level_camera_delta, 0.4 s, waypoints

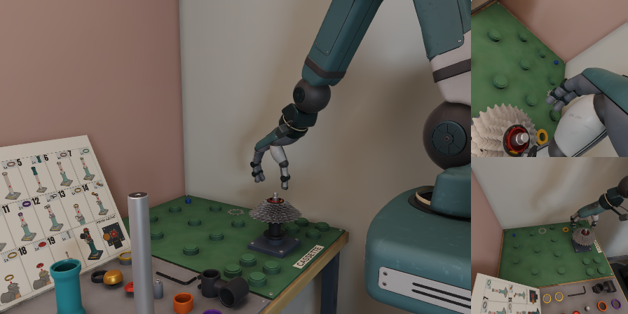R 84 244 891, 6 100 6, -65 -1 76, 69, tips 15 5 124, 21 89 126, 4 89 126. Base. Camera 405, 0 20 98, 100 1 0

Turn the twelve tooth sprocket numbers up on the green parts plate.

R470520590497512504501t500499500i500500500m500500500 B501500500
